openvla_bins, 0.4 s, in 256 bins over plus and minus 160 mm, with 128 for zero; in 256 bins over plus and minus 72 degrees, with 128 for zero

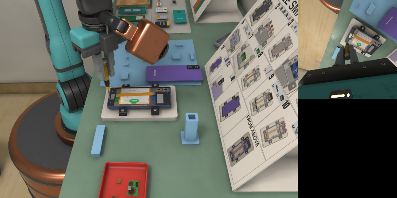R -100 -61 656, 3 75 66, 76 -44 47, 15. Camera 1364, -3 -75 -66

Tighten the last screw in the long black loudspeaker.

128 127 129 125 66 74 0
